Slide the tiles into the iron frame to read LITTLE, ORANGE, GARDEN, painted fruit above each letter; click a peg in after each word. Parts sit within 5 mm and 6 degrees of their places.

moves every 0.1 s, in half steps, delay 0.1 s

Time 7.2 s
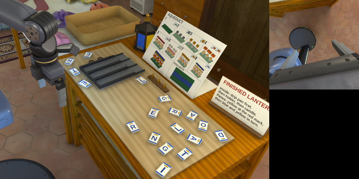C540 R445644407501600500569499428110e370556434

hold
B502497500
B508489500
B517478500
B524468500
B530460500
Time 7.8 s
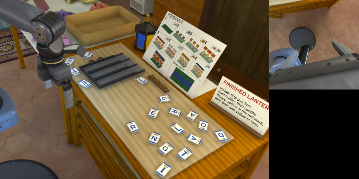C540 R452644406501600500569499428110e375556433

B534455501
B537452501
B537451500
B535453500
B532458500
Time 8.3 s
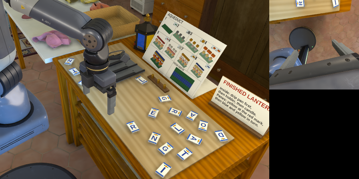C540 R484644401501600500569499428110e406556428

B526466500
B519475500
B512484500
hold
hold
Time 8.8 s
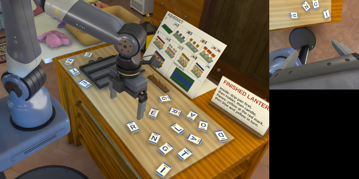C540 R503645399501600500569500428110e427556425

hold
hold
hold
hold
hold
R509510509500490500460
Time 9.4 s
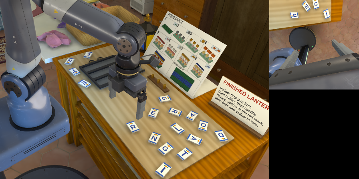C540 R502644399501600500569499428110e427556425

R523520519500478500460
R538534530500468502460
R549546541500460502460
R561556550500456500460
R567560554500456500500
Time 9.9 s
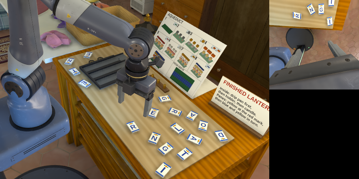C540 R510652405500600500584500446082e436558424

R567562554500456500500
R567564554502456500500
R567562554502458498500
R567560554500458498500
R567560554500458498500
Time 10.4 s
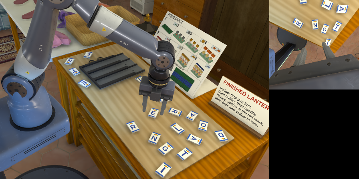C540 R529669420499600500599501485051e458566426

R567562554502456498500
R565560552502458500500
R567562554500456500500
R565564554500456498500
R561564550500458498500
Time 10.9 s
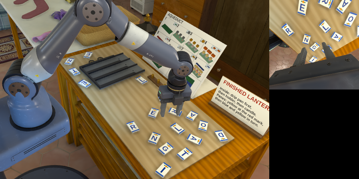C540 R548686435499600500597501526051e478581432

R548558537502458498500
R532550526502458498500
R519538515500466498500
R509526509500476500500
R502514502500488500500
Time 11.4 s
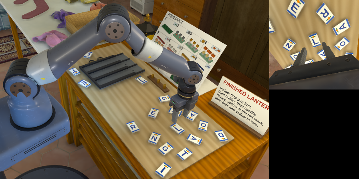C540 R560701445500600500580500560051e490595437

R498506500500496498500
hold
R498498498
hold
hold
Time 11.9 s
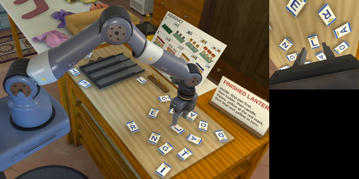C540 R560704445500600500576500565051e491597438

hold
hold
R498496500
hold
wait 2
R496512500
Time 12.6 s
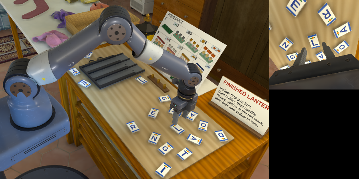C540 R560703445500600500576500565051e491596438

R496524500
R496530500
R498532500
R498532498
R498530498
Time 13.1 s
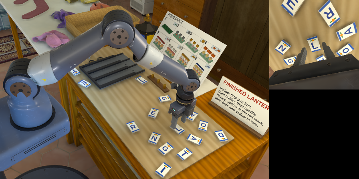C540 R560711445500600500576500565051e493600438

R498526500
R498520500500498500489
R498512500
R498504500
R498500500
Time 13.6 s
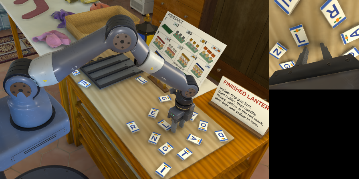C540 R560717445500600500575500566040e495604438

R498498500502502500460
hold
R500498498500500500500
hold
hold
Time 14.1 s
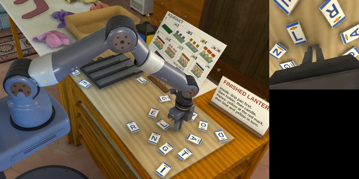C540 R560717445500600500576500565009e495604438

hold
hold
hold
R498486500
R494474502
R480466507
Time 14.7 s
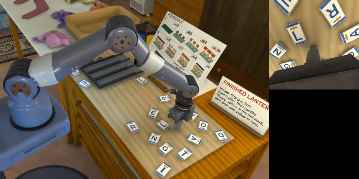C540 R560716445500600500576500565000e495603438

R461466512500498500540
R445476515500498500540
R439492516500498500540
R449502515500498500540
R467506510
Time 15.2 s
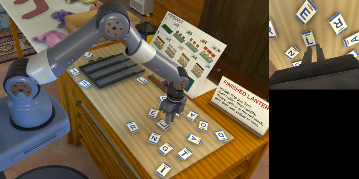C540 R549710448500600500575500566020e488593440

R484506505
R494504502
hold
hold
hold
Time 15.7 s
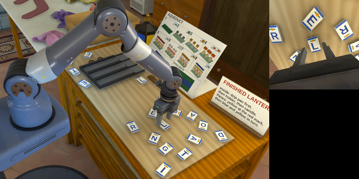C540 R544711450500600500575500566051e487591441

R500510500
R500522500
R498524500
R498520500500500500489
R498512500
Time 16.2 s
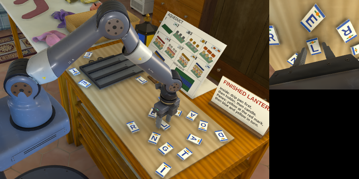C540 R544716450500600500575500566050e488594441

R500504500
hold
R498500498
R498500498500500500460
hold
hold
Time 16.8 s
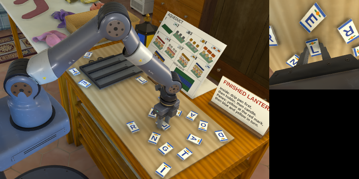C540 R545717450500600500575500566035e489595441

hold
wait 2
R498488500
R498474502
R496456508
R491448519500502500500
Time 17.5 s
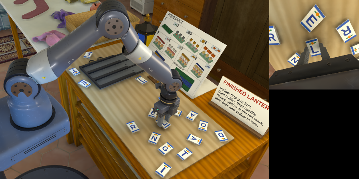C540 R545713450500600500575500566034e488593441

R479454547
R467466574500502500500
R460480590
R458492596500502500500
R460498594
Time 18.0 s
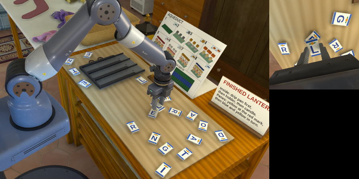C540 R537704468500600500576500565034e480586448

R460500594
R458500596500502500500
R458498594
R460498594502502500500
R460498596
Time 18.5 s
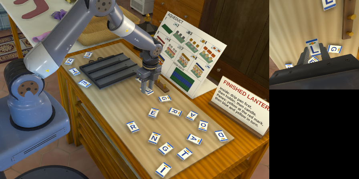C540 R526704495500600499577500564034e474586463

R460500594
R460498596500502500500
R460498592
R458498594
R460498594502502500500
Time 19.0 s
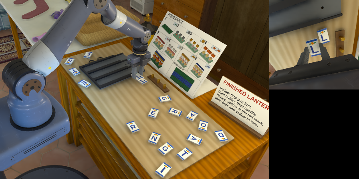C540 R515704521500600499578501563034e468590477

R460500596
R460500594
R458498596500502500500
R460498592
R460498592502502500500
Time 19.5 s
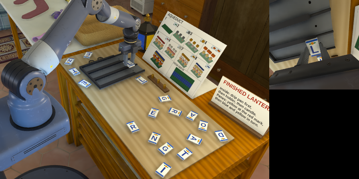C540 R504704548500600499579501562034e462599490

R462500592
R462504590502502498500
R469514574
R477520553500502500500
R488522529
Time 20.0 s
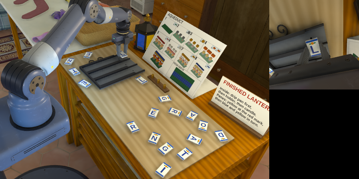C540 R494707572500600500580500560034e456613503

R495520514
R498512502
R498506500
R500500498
hold
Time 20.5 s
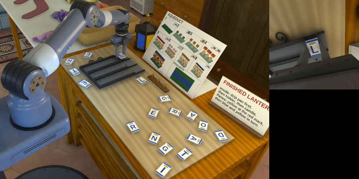C540 R493711575500600500580500560034e456620506

hold
hold
hold
R500498496
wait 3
R500504498
R498510500500498500500
R498514500500496500500
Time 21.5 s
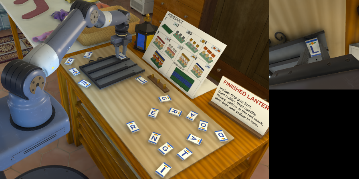C540 R493712575500600500580500560034e456620506

R500512500
R500510498
R500508498
hold
hold
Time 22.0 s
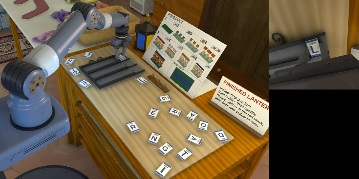C540 R493714575500600500579500561034e456623507

R495500492
R487498485
R473498476
R466498472
R462498468
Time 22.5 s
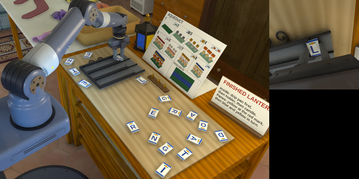C540 R489714572500600500579500561034e455618506

R464498468
R473498476
R485498485500500500510
R493498492500500500507
R498498496
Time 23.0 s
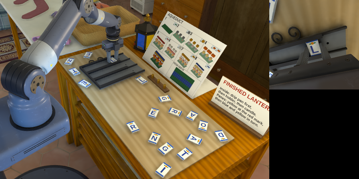C540 R482715566500600500579500561040e451609504

hold
hold
hold
R500486498
R500472496
R505460486502506500500
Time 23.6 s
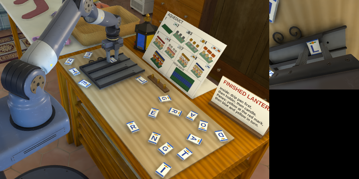C540 R482713566500600500579500561041e451608503

R510454471502510500510
R520462441500516500500
R528476414500520500500
R532488400500520500500
R533496398500520500500
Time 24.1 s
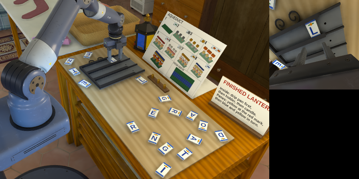C540 R487704552500600501587500550051e452596495

R535500398498520500500
R534498400498520500500
R532496400500520500500
R533498398500522500500
R533498398500522500500
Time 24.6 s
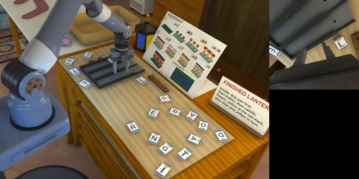C540 R496704524500600500595500532051e457585481

R532498400500520500500
R532498402498520500500
R534500400498520500500
R532500402500520500500
R532498400500520500500
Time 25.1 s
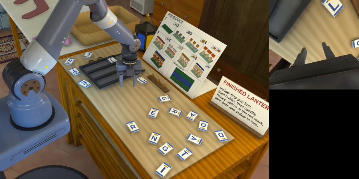C540 R505704497500600500599500513051e463579467

R532498400498520500500
R532500400498520500500
R534500400500522500500
R532498402500522500500
R532498400498520500500
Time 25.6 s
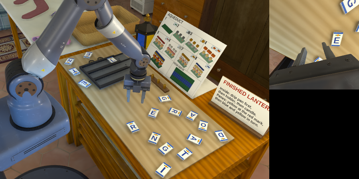C540 R515704469499600501600501493051e469577452

R532500400498520500500
R532500402500520500500
R534498400500520498500
R534498402498522498500
R532500400498522500500
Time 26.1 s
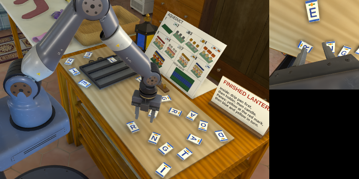C540 R524704442500600501596500473051e474577437

R532500404500520500500
R532500402500520500500
R534500404498520500500
R534500400498520500500
R532502404498520500500
